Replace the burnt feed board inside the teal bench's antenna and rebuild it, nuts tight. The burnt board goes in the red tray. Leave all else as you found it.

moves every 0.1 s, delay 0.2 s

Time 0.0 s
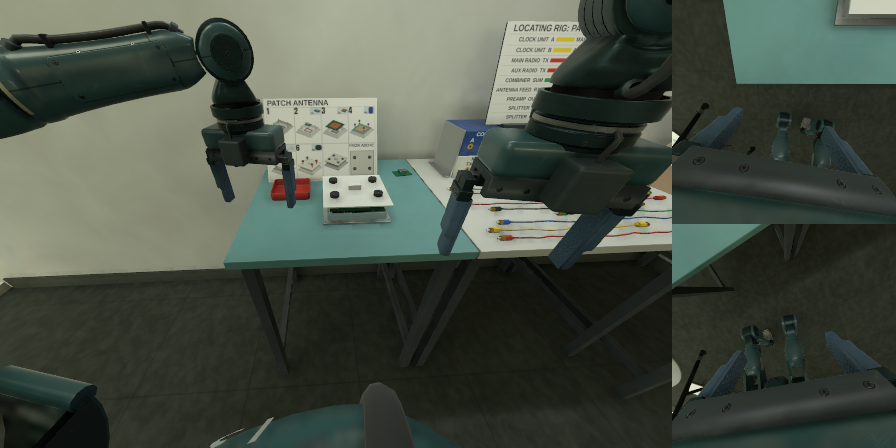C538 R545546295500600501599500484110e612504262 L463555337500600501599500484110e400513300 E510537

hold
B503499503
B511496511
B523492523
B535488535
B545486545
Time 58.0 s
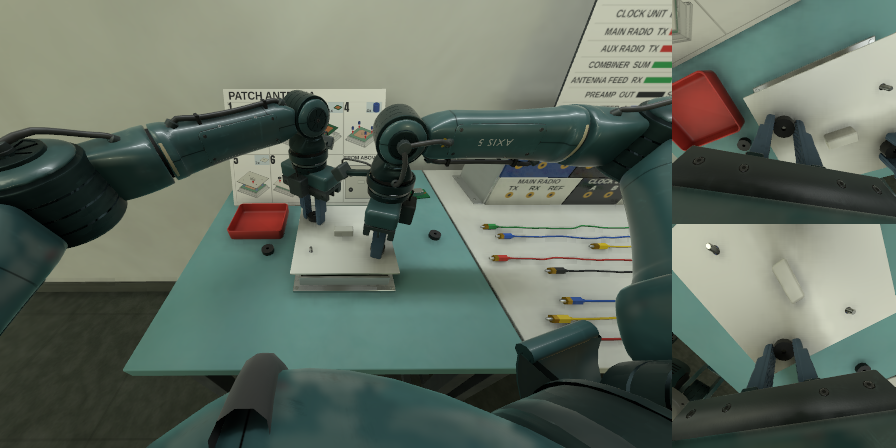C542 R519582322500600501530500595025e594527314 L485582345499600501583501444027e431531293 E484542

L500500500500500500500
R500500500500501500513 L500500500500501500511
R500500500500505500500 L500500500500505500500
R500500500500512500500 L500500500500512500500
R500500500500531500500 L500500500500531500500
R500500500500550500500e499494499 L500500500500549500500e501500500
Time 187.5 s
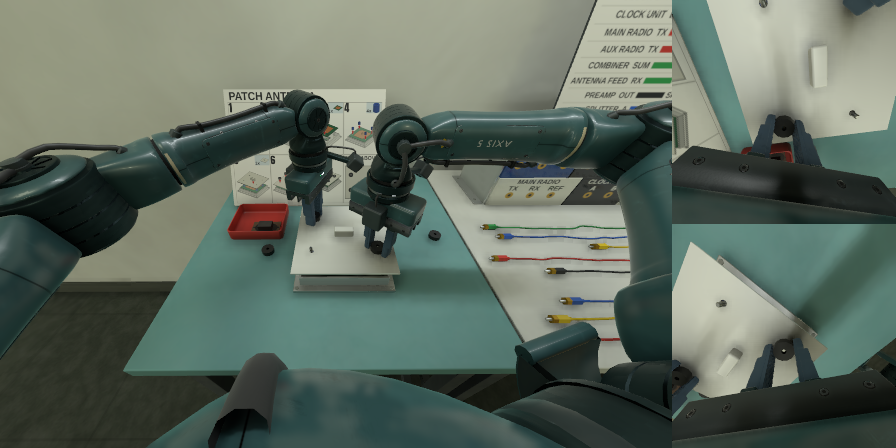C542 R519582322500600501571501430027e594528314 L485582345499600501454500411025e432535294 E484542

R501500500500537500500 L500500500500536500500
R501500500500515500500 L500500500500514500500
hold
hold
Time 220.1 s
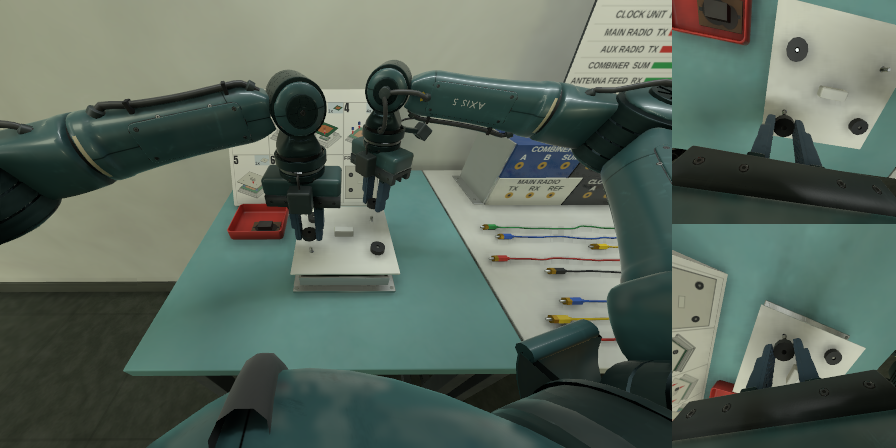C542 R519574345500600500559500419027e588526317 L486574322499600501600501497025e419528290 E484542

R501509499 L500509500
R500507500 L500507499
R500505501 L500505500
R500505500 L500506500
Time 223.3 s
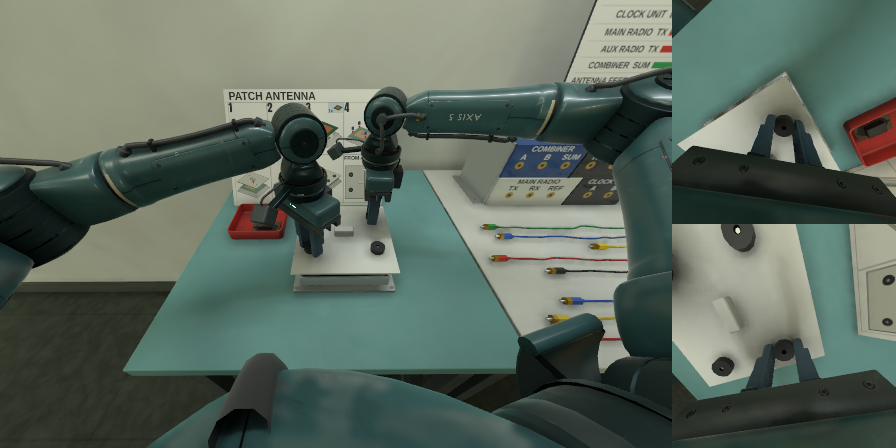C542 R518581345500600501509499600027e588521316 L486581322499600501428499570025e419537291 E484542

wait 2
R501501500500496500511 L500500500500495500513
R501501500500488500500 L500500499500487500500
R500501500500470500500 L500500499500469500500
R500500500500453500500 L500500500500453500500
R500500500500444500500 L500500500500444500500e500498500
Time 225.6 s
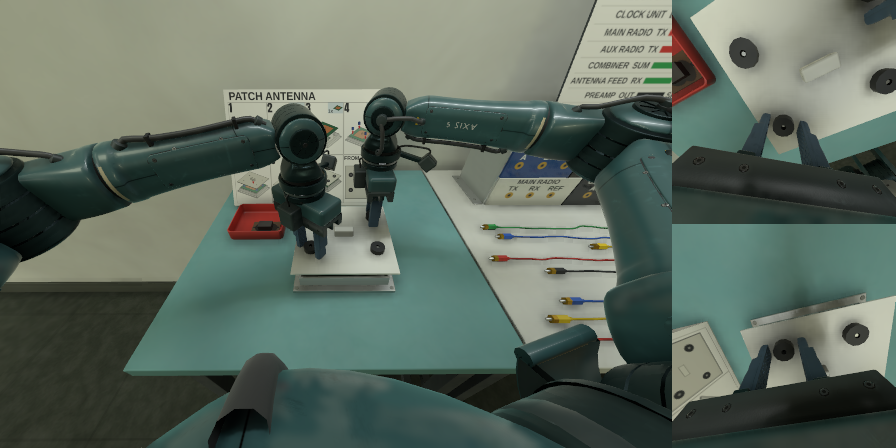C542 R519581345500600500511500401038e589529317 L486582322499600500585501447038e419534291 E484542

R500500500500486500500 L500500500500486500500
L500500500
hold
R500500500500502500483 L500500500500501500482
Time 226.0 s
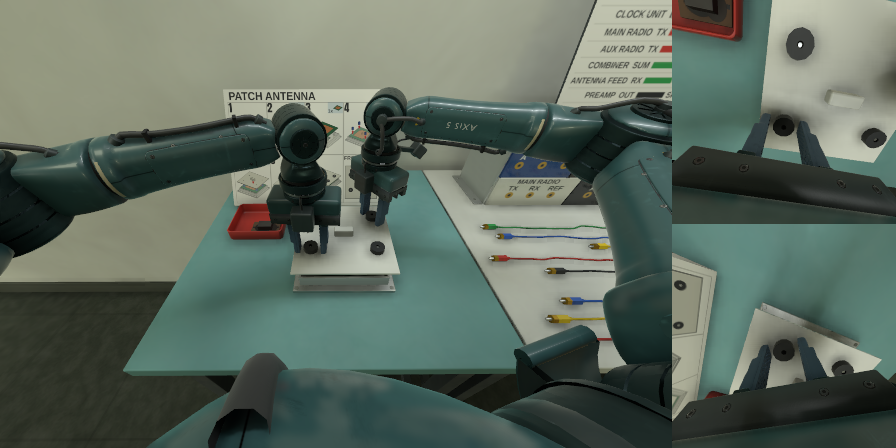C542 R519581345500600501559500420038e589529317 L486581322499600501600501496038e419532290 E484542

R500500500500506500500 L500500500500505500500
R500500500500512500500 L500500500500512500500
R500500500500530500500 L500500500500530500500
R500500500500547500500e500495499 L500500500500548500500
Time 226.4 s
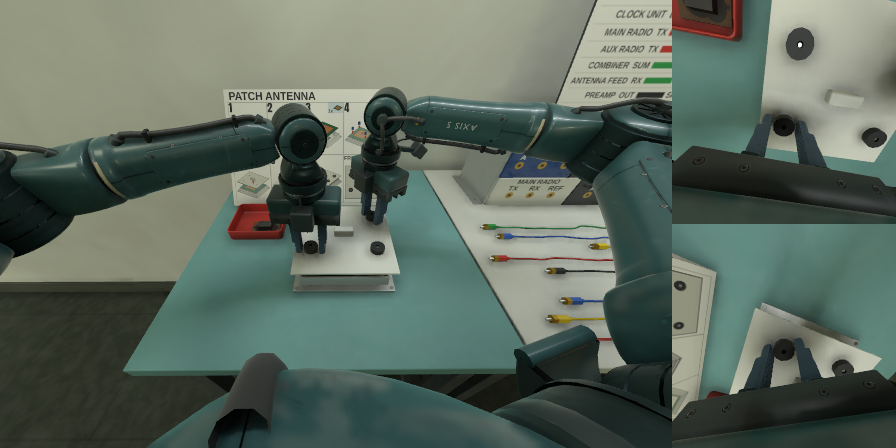C542 R519581345500600501557501418028e589529317 L486581322499600501600501493028e418532290 E484542

R500500500500556500493 L501500500500557500500
R500500500500558500504 L501500500500558500500e500501500
R500500500500559500500 L501500500500558500500
R500500500500559500500 L501500500500558500500
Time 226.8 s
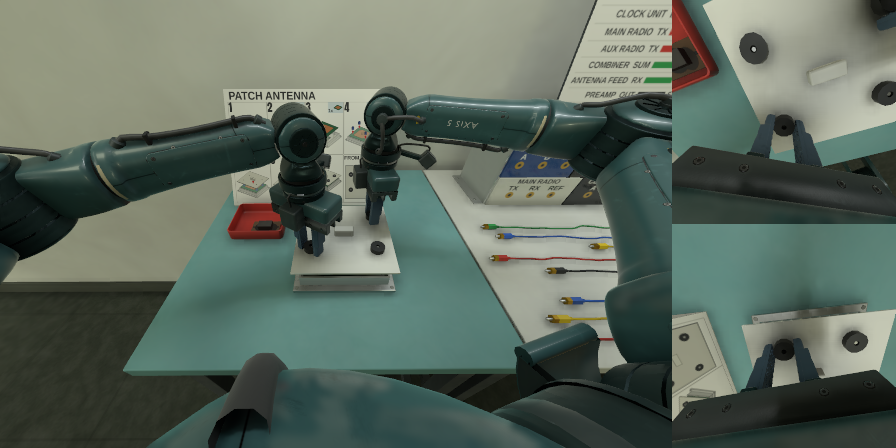C542 R519581345500600500502500400027e589528317 L486581322499600501579501439026e419533291 E484542

R500500500500558499500 L501500500500558500500
R500500500500558499500e500494499 L501500500500559500500
R500500500500558500500 L501500500500559500500
R500500500500558500500 L501500499500558499500e500499500
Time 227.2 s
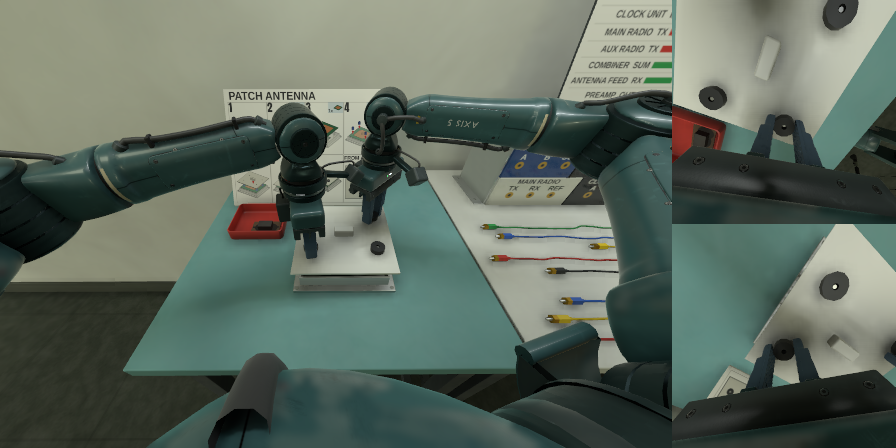C542 R519581345500600500427500432027e589527317 L485581322498600501508501400026e419535291 E484542

R500500500500558500500 L501500499500558500500
R500500500500559499500 L501500499500559500500
R500500500500559499500e500494499 L500500499500559500500
R500500500500558500500 L500500499500558500500
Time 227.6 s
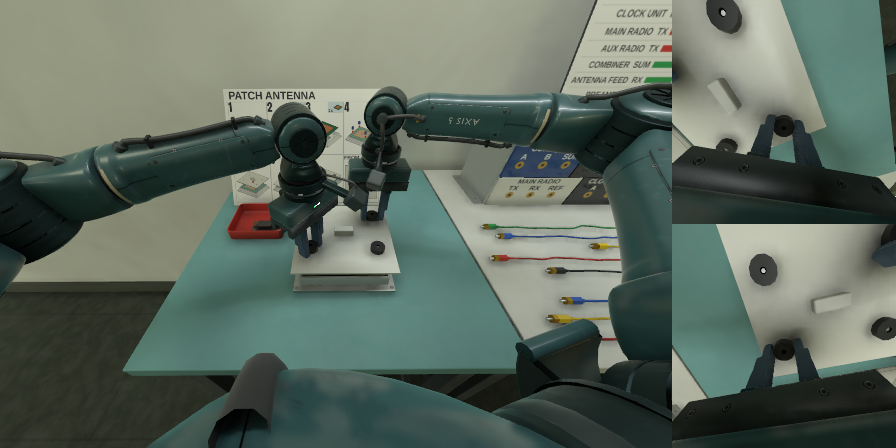C542 R519581345499600500400499509027e588525316 L486581322499600501431500428025e419535291 E484542

R500500500500558499500 L500500499500558500500
R500500500500558499500 L500500499500558500500e500499500
R500500500500558500500 L500500499500559500500
R500500500500555500500e498493499 L500500499500555500500
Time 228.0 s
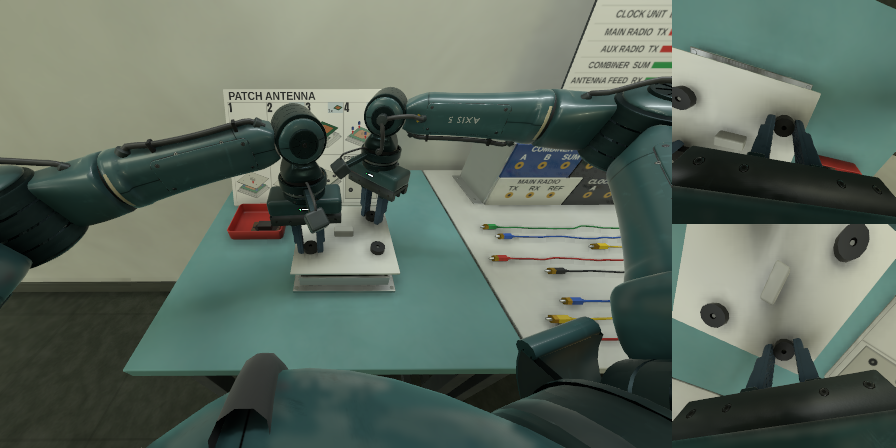C542 R519581345500600500440500580027e588524316 L486582322499600501400499503025e419537291 E484542

R500500500500535500500 L500500499500535500500
R500500500500514500500
L500500500500502500500
hold
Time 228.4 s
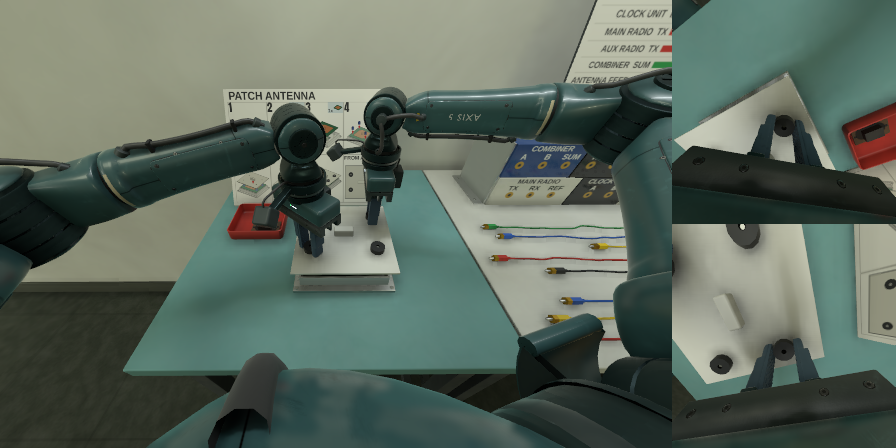C542 R519581345500600500507500600027e588521316 L486581322499600501427499568025e419537291 E484542

hold
R500500500500495500511 L500500500500495500513
R500500500500487500500 L500500500500487500500
R500500500500469500500 L500500500500470500500
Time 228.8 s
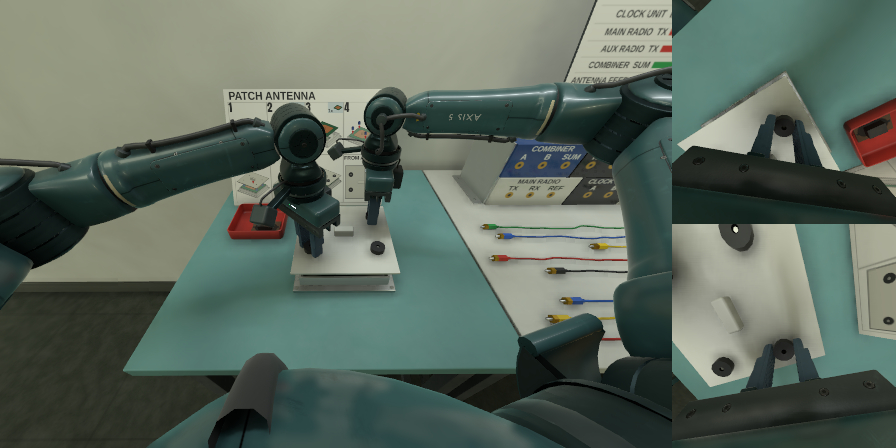C542 R519581345500600500509500600027e588521316 L486581322499600501428499569025e419537291 E484542

R500500500500453500500 L500500500500453501500
R500500500500444500500 L500500500500444500500e500498500
R500500500500442500500 L500500500500442500500
R500500500500441500500 L500500500500441500500
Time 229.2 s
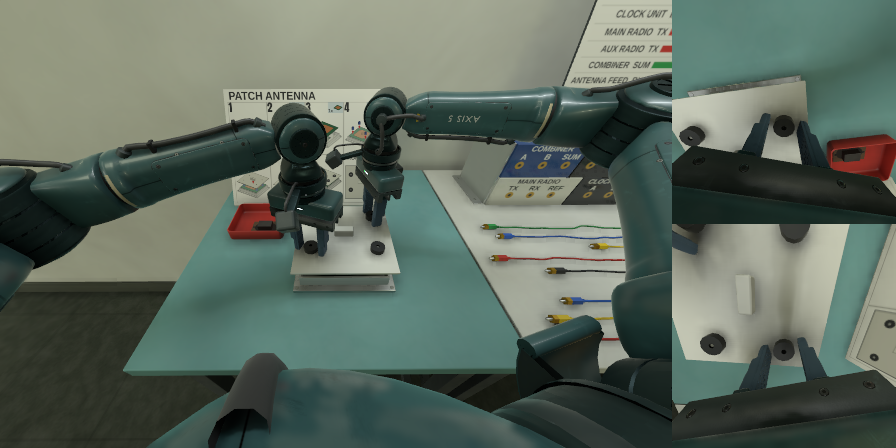C542 R519581345500600500460500592038e588523316 L486581322499600501403499526038e419537291 E484542

R500501500500442500500 L500500500500441500500e501495500
R500500500500442500500e500502500 L500500500500442500500
R500500500500442500500 L499500500500442500500
R500500500500442500500 L500500500499442500500
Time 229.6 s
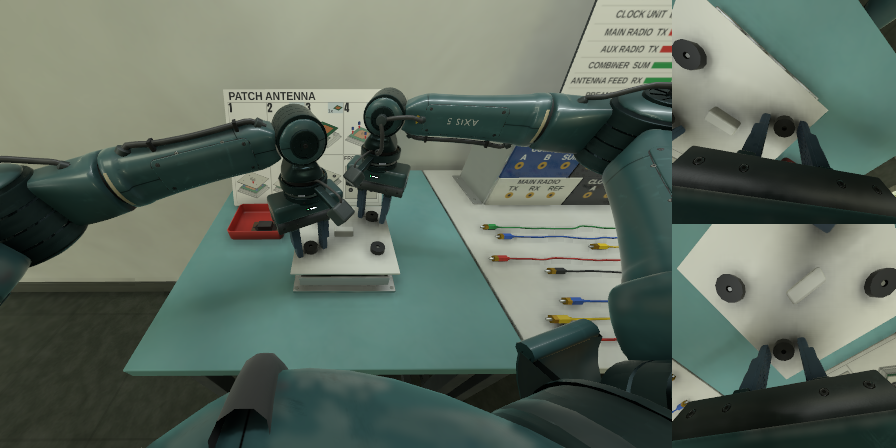C542 R519581345500600500405500531038e588525316 L486581322499600501417500445038e419536291 E484542

R500500500500442500500 L500500500499442500500
R500500500500441500500e501502500 L501500500500442500500
R500500500500441500500 L500500500500442500500
R500500500499442500500 L500500500500442500500e498496499
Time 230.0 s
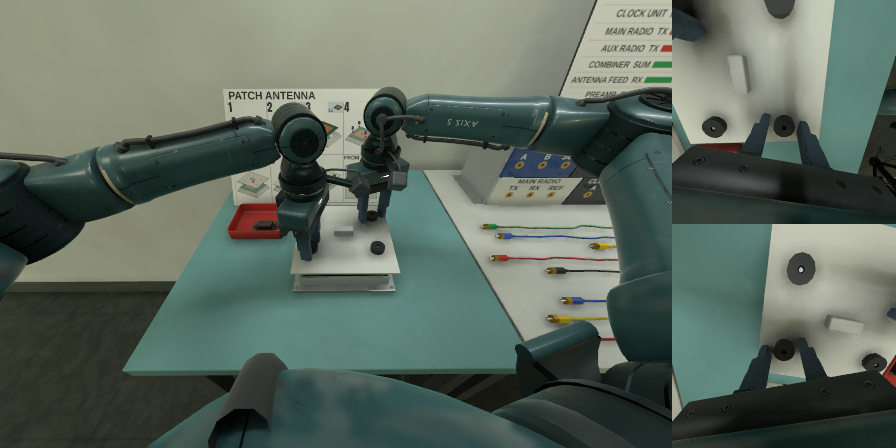C542 R518581345500600501414500450038e588527317 L486581322499600500485500401038e419535291 E484542

R500500500499442500500 L500500500500442500500
R500500500500442500500 L500500500500442500500
R500500500500442501500 L500500500500442500500e501496500
R500500500500442501500 L500500500500441500500
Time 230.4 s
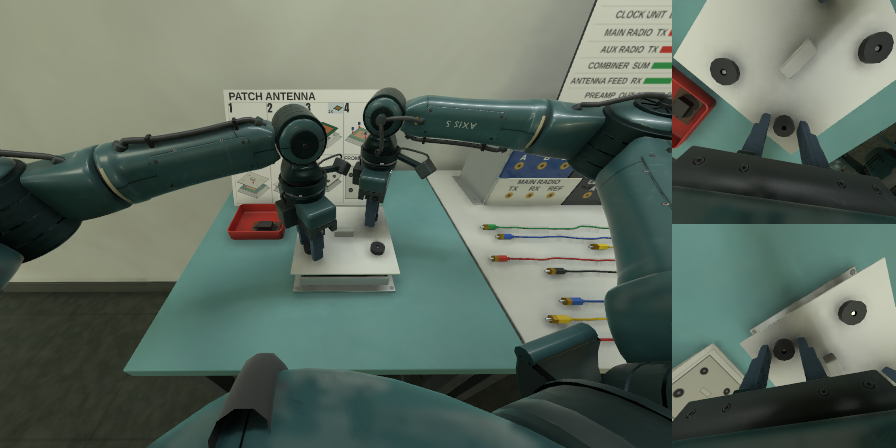C542 R519581345500600500480500402038e588528317 L486582322499600501564501423038e419534291 E484542

R500500500500446500500e500500500 L500500500500445500500
R500500500500465500500 L500500500500465500500
R500500500500486500500
L500500500500498500500
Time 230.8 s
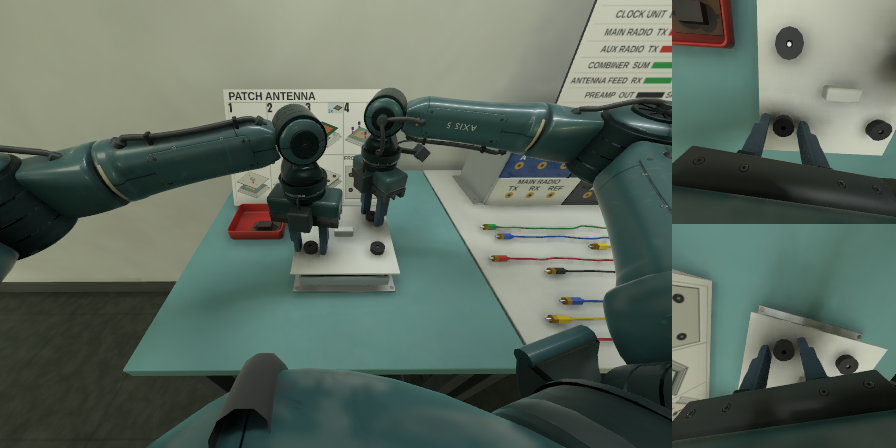C542 R519582345500600501555501417038e589530317 L486582322499600501600501491038e419533290 E484542

hold
hold
R500500500500505500483 L500500500500505500482
R500500500500513500500 L500500500500513500500
R500500500500531500500 L500500500500531500500
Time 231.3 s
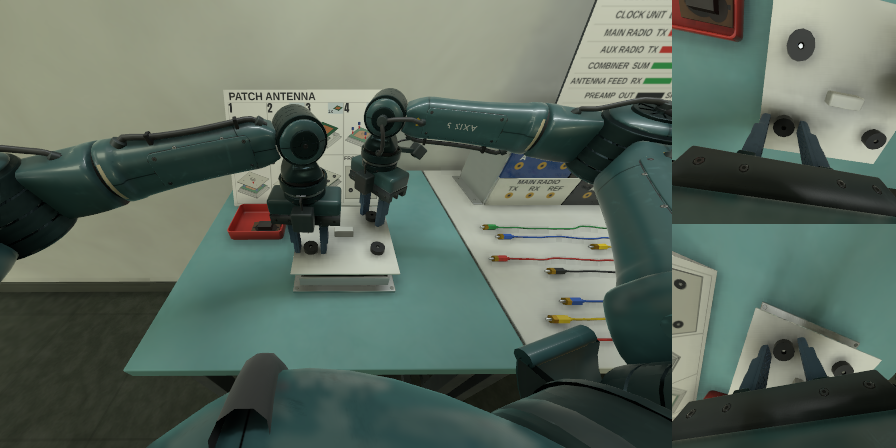C542 R519582345500600501559501420038e589529317 L486582322499600501600501496038e419533290 E484542

R500500500500547500500 L500500500500547500500e500501500
R500500500500556500500 L500500500500556500500
R500500500500558500494e500495499 L500500500500558500500
R500500500500559500500 L500500500500559500500
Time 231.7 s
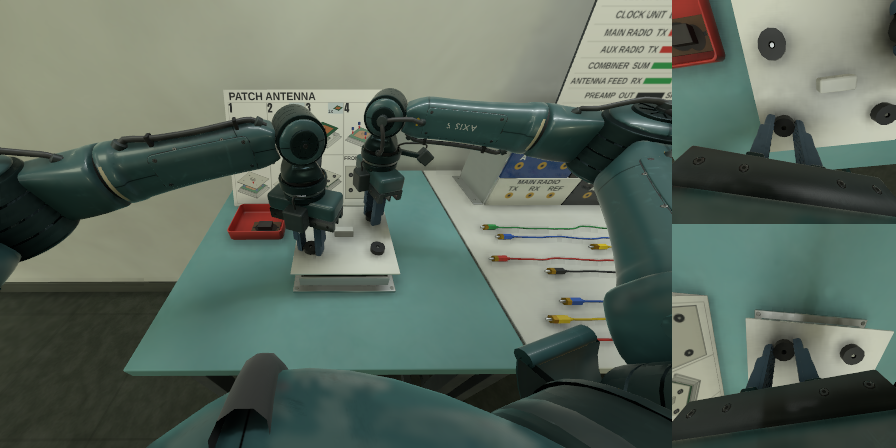C542 R519582345500600501523501403026e589529317 L486582322499600501590501457026e419533290 E484542

R500500500500559500500 L500500500500558500500
R500500500500558500500 L500500500500558500500e500501500
R500500500500558499500 L500500500500558500500
R500500500500558499500e500494499 L500500500500559500500
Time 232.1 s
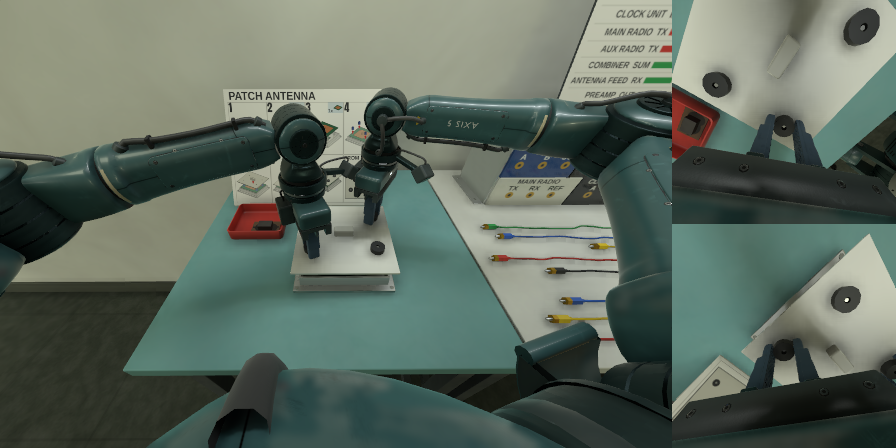C542 R519581345500600501442500418026e589527317 L486582322499600501528501404026e419535291 E484542

R500500500500558500500 L500500500500558500500
R500500500500558500500 L500500500500558500500
R500500500500559500500 L500500500500558500500e500500500
R500500500500559500500 L500500500500559500500
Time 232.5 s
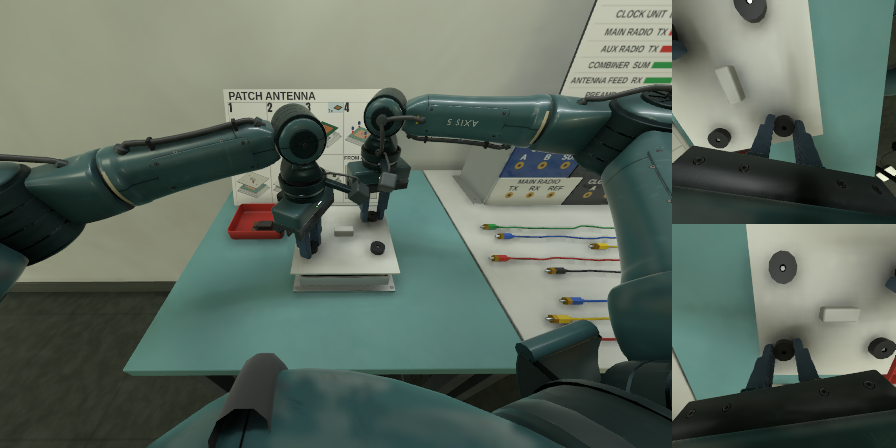C542 R519582345500600500401500488026e589526317 L486582322499600501447500415026e419536291 E484542

R500500500500558499500e499493499 L500500500500559500500
R500500500500558499500 L500500500500558500500
R500500500500558499500 L500500500500558500500
R500500500500558500500 L500500500500558500500e500500500
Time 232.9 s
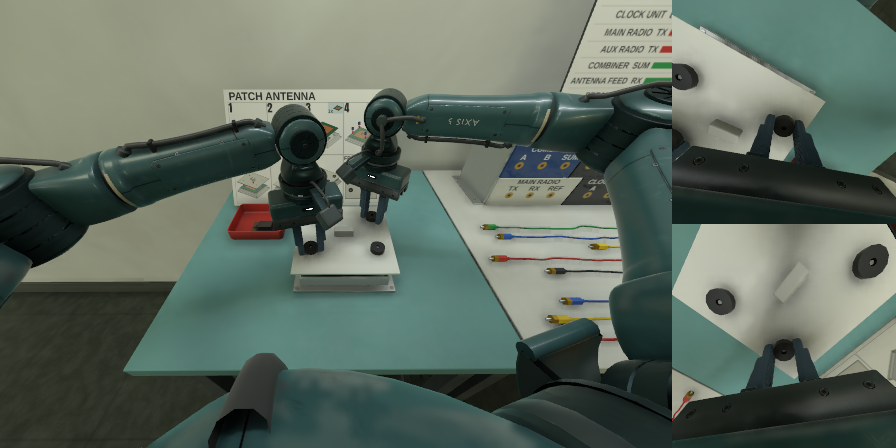C542 R519582345500600500425499566026e588524316 L486582322499600501401499483026e419537291 E484542

R500500500500555500500 L500500500500555500500
R500500500500535500500 L500500500500535500500
R500500500500514500500
L500500500500502500500
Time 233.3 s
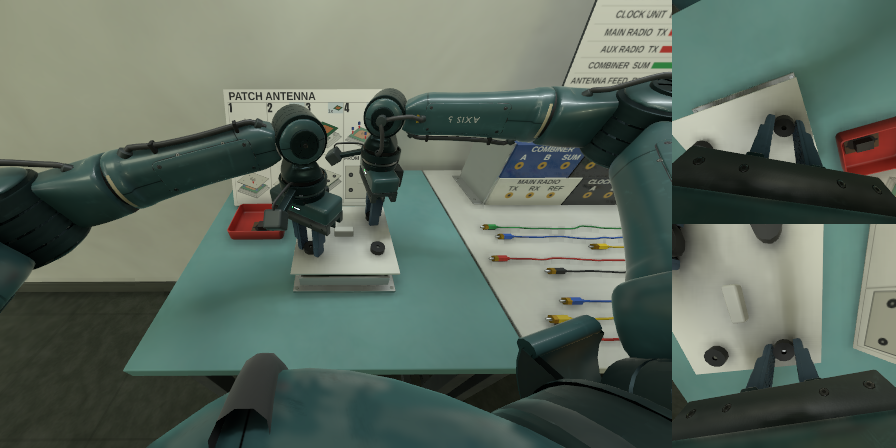C542 R519582345500600501497499600026e588523316 L486582322499600501420499560026e419537291 E484542

hold
hold
R500500500500495500511 L500500500500495500512
R500500500500487500500 L500500500500487500500
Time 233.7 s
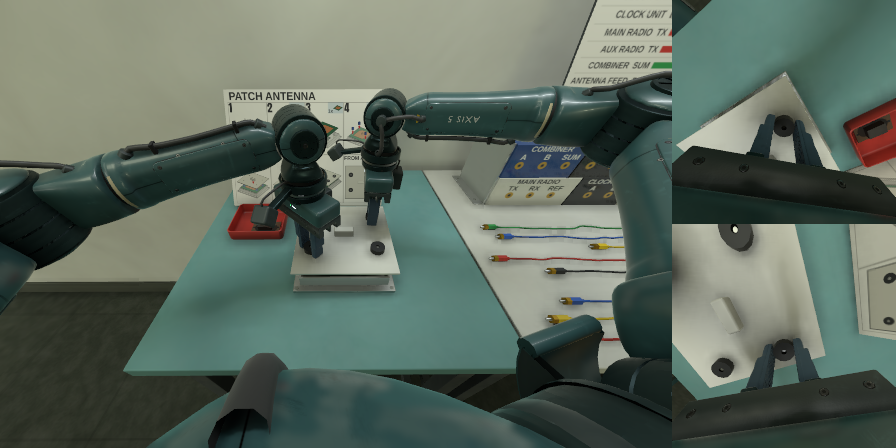C542 R519582345500600501510499600026e588522316 L486582322499600501428499569026e419537291 E484542

R500500500500469500500 L500500500500470500500
R500500500500452500500e500501500 L500500500500453500500e499496500
R501500500500444500500 L500500500500444500500
R500500500500442500500 L500500500500442500500
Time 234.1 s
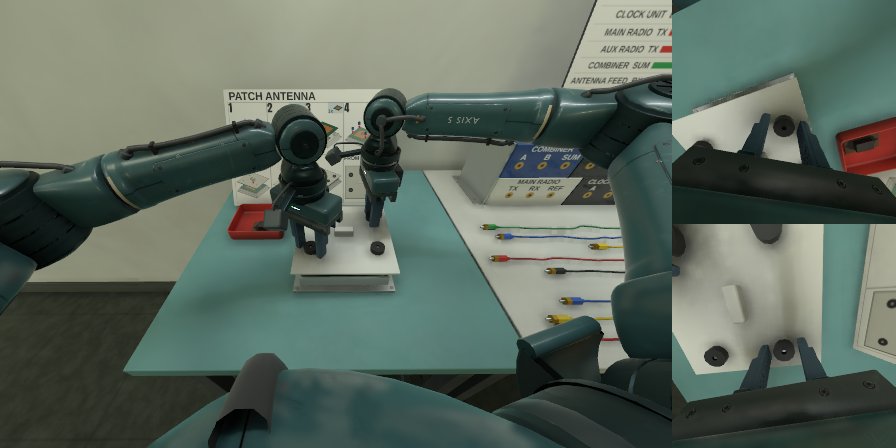C542 R518582345500600501479499598037e588523316 L486582322499600500411499545038e419538291 E484542

R500500500500442500500 L500500500500442500500
R500500500500442500500 L500500500500442500500e500498500
R500500500500442500500 L500500500500442500500
R500500500500442500500 L500500500500441500500
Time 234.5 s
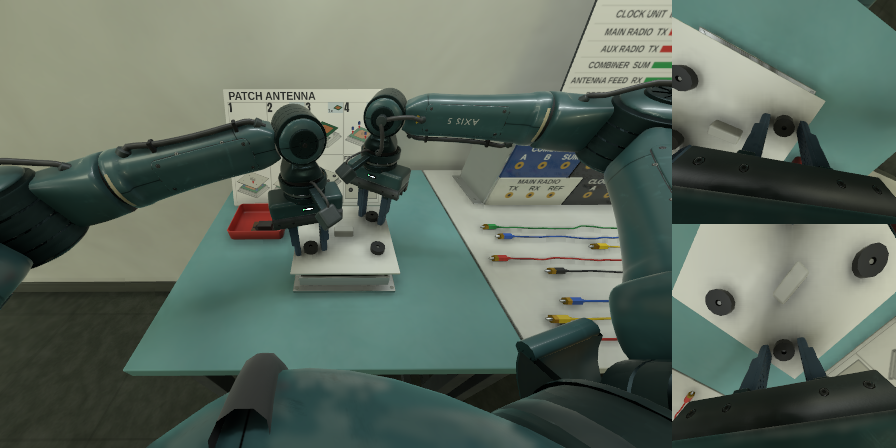C542 R519582345500600500413500550037e588525316 L486582322499600501407499464038e419537291 E484542

R500500500500442500500e500502500 L500500500500441500500e500496500
R500500500500441500500 L500500500500442500500
R500500500500441500500 L500500500500442500500
R500500500500442500500 L500500500499442500500
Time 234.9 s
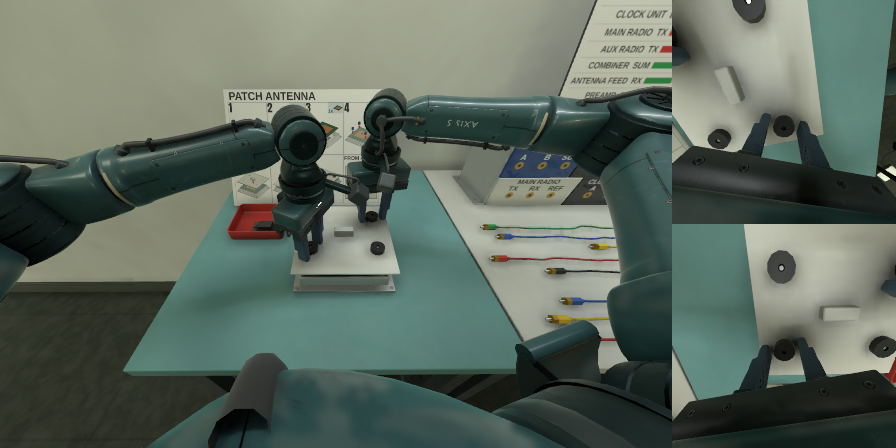C542 R519582345500600501405500469037e588526317 L486582322499600501465501406038e419536291 E484542

R500500500500442500500e500502500 L500500500499442500500e501497501
R500500500499442500500 L500500500500442500500
R500500500499442500500 L500500500500442500500
R500500500500442500500 L500500500500442500500e501495500
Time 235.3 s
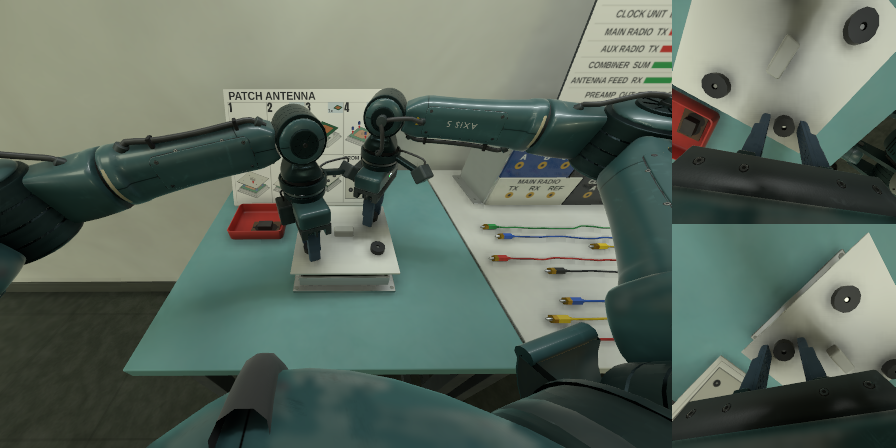C542 R519582345500600501460501408037e589528317 L486582322499600501546501411038e419535291 E484542

R500500500500442501500 L500500500500442500500
R500500500500446501500e500501500 L500499500500445500500
R500500500500465500500 L500500500500465500500
R500500500500486500500 L500500500500486500500
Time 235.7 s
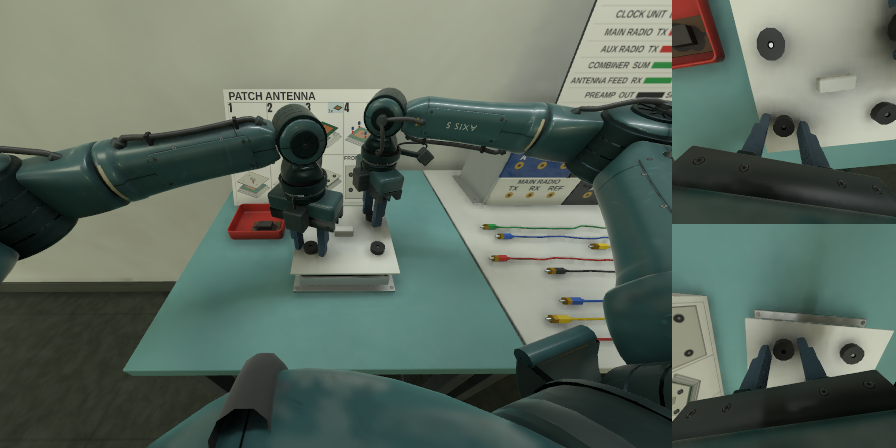C542 R519582345500600500541501409037e589529317 L486582322499600501597501475038e419533291 E484542

hold
hold
R500500500500505500483 L500500500500506500482
R500500500500513500500 L500500500500513500500
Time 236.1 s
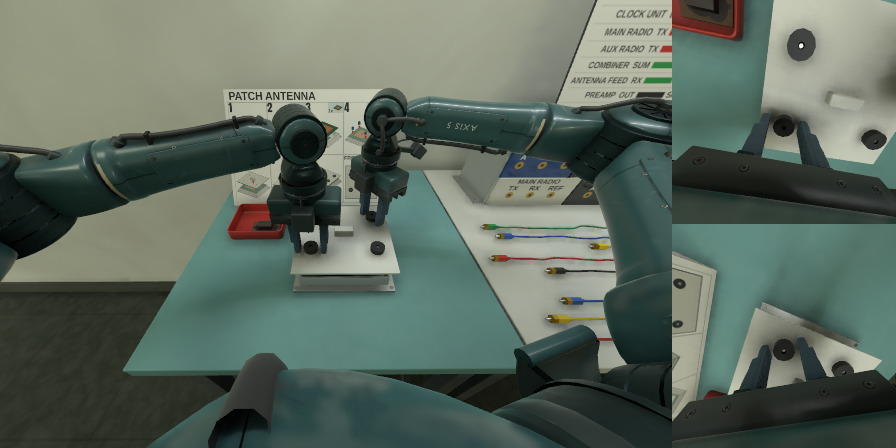C542 R519582345500600501560501420037e589529317 L486582322499600501600501497038e419533290 E484542

R500500500500531500500 L500500500500530500500
R500500500500548499500 L500500500500547500500e500501500
R500500500500556499500 L500500500500557500500
R500500500500558500500e500495499 L500500500500558500500
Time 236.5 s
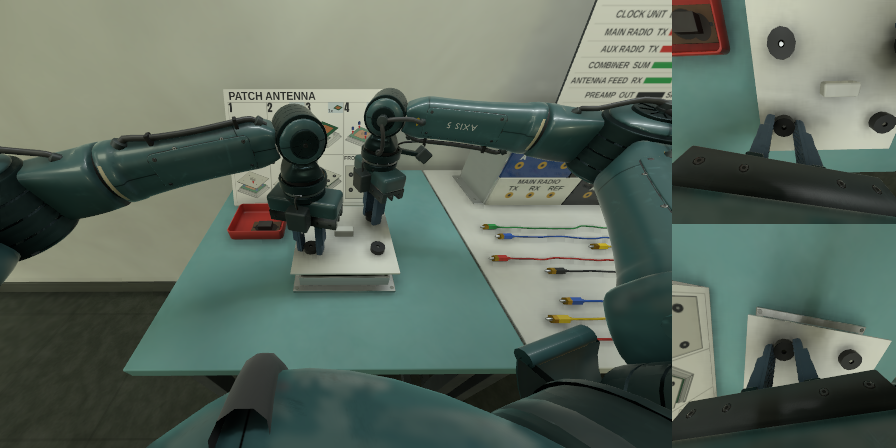C542 R519582345500600501532501405025e589529317 L486582322499600501594501467027e419533291 E484542

R500500500500558500500 L500500500500558500500
R500500500500558500500 L500500500500558500500e500501500
R500500500500558500500 L500500500500559500500
R500500500500558500500 L500500500500559500500
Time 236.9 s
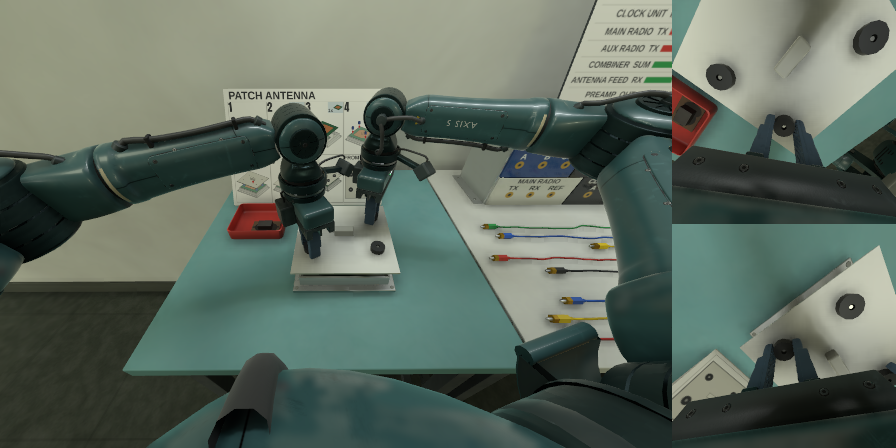C542 R519581345500600500452500412025e588527317 L486581322499600501538501408027e419534291 E484542

R500500500500559500500e500494499 L500500500500558500500
R500500500500559500500 L500500500500558500500
R500500500500558499500 L500500500500558500500
R500500500500558499500 L500500500500558500500e500501500
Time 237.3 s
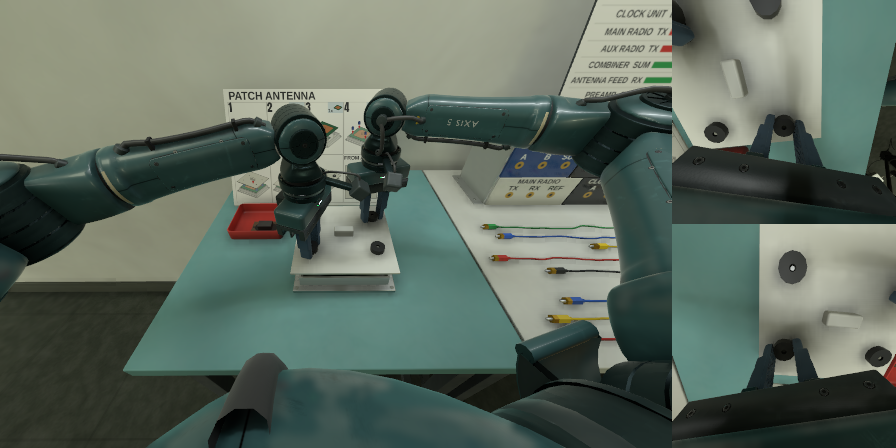C542 R519582345500600500402500478025e589526317 L486582322499600501457500410027e419536291 E484542

R500500500500558499500 L500500500500558500500
R500500500500558499500 L500500500500559500500
R500500500500558499500e499494499 L500500500500559500500e500500500
R500500500500558499500 L500500500500558500500
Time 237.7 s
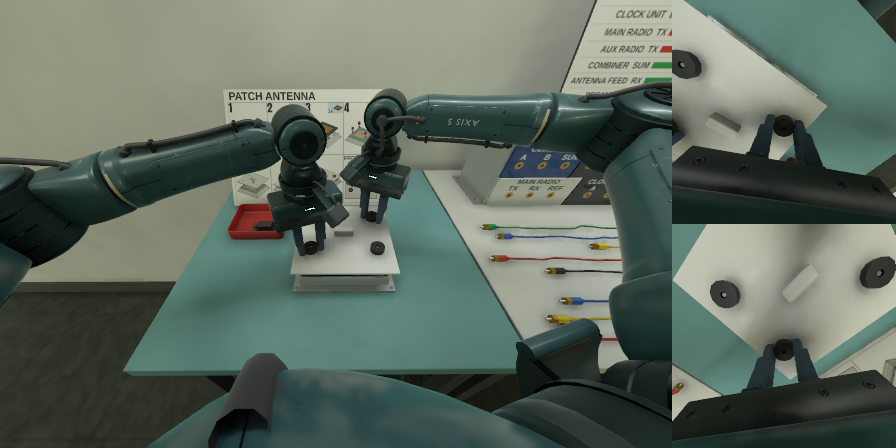C542 R519582345500600500418499558025e588525316 L486582322499600501404499472027e419536291 E484542

R500500500500559499500 L500500500500558500500
R500500500500555500500 L500500500500555500500
R500500500500535500500 L500500500500535500500
hold
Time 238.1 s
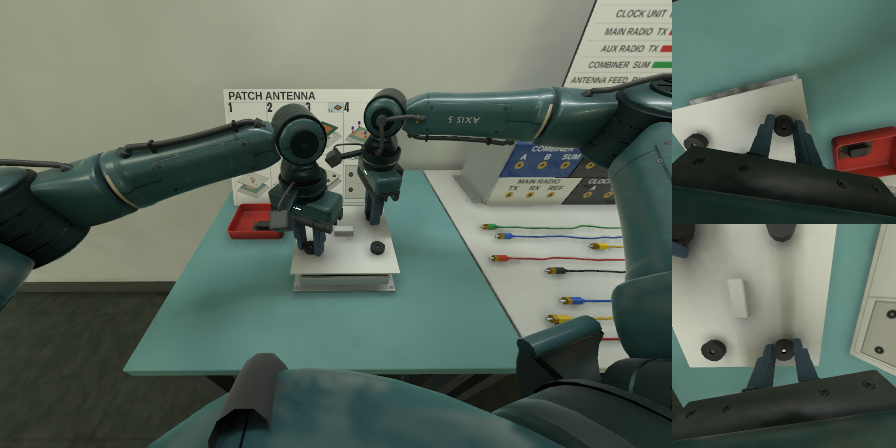C542 R519582345500600501488499599025e588523316 L486582322499600501415499553027e419537291 E484542

R500500500500502500500 L500500500500502500500
hold
hold
R500500500500496500513 L500500500500495500511
R500500500500488500500 L500500500500487500500
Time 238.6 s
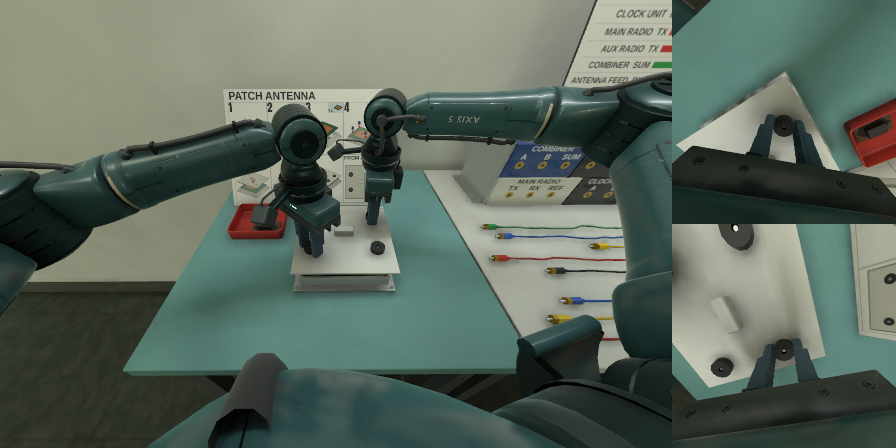C542 R519582345500600501509499600025e588523316 L486582322499600501428499569027e419538291 E484542

R500500500500469500500e499499500 L500500500500470500500e499496500
R500500500500452500500 L500500500500453500500
R500499500500444500500 L500500500500444500500
R500500500500442500500 L500500500500442500500
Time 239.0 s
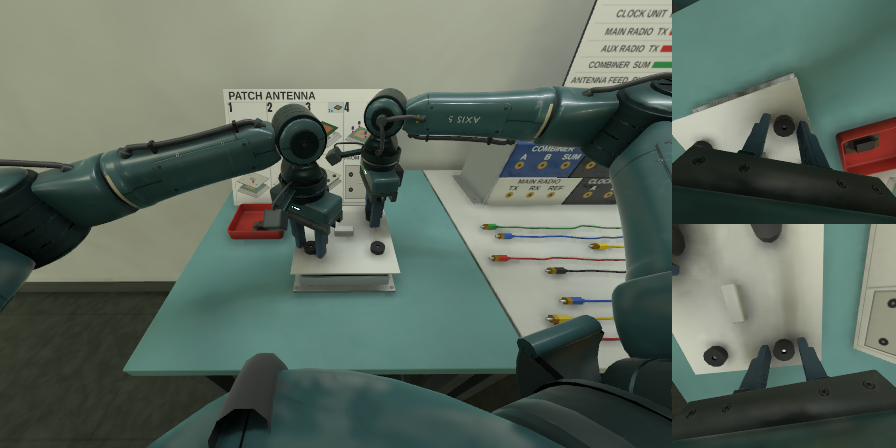C542 R519582345500600501479499598038e588523316 L486582322499600501410499545038e419537291 E484542

R500500500500442500500 L500500500500442500500e500498500
R500500500500442500500 L500500500500442500500
R500500500500442500500 L500500500500441500500e500497500
R500501500500442500500 L500501500500441500500
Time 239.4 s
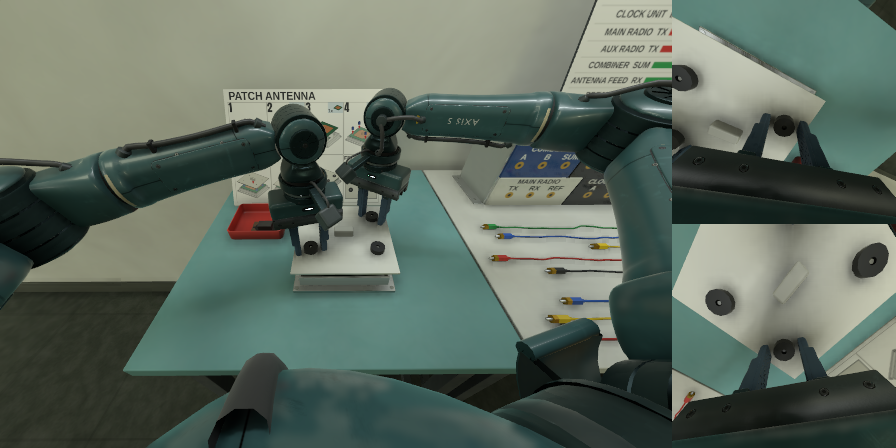C542 R519582345500600500413500550038e588525316 L486582322499600501407499464038e419537291 E484542

R500500500500442500500 L500500500500442500500e501495500
R500500500500442500500e500502500 L500500500499442500500
R500500500500441500500 L500499500500442500500
R500500500500441500500 L500500500500442500500
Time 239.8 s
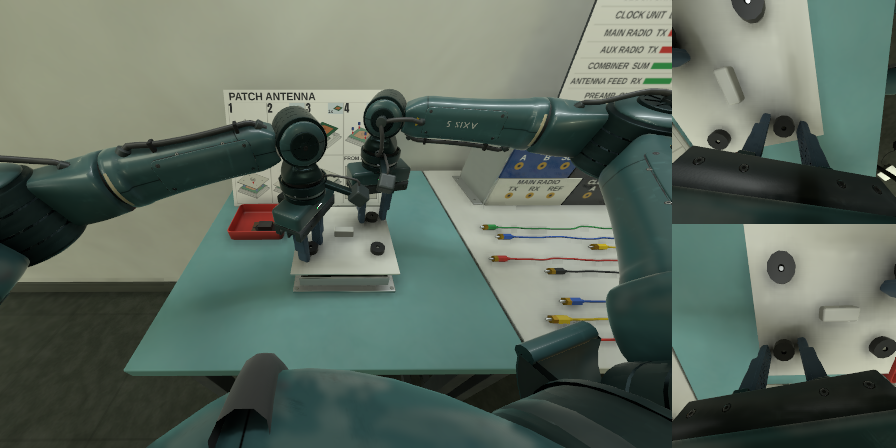C542 R519582345500600501405500469038e588527317 L486582322499600501465500406038e419536291 E484542

R500501500500442500500 L500501500500442500500
R500500500499442500500e501503500 L500500500499442500500
R500500500499442500500 L500500500500442500500e501496500
R500500500500442500500 L500500500500442500500
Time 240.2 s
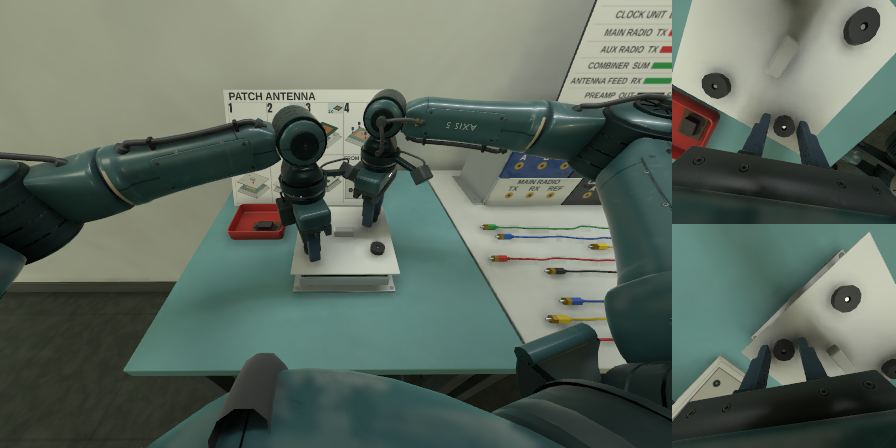C542 R519582345500600501460501408038e589528317 L486582322499600501546501411038e419535291 E484542

R500500500500442501500 L500500500500442500500
R500500500500446500500e501501500 L500500500500445500500e499496499
R500500500500465500500 L500500500500465500500
R500500500500486500500 L500499500500486500500
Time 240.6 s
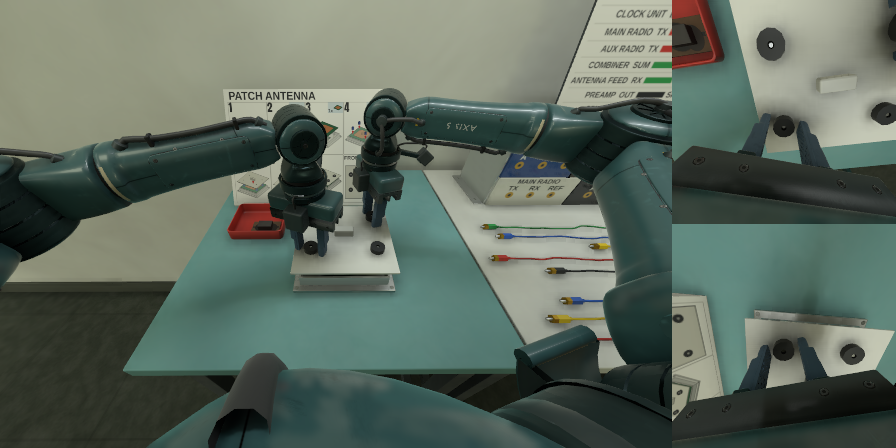C542 R519582345500600500541501409038e589529317 L486582322499600501597501475038e419534291 E484542

L500500500
hold
R500500500500501500482 L500500500500502500483
R500500500500505500500 L500500500500506500500
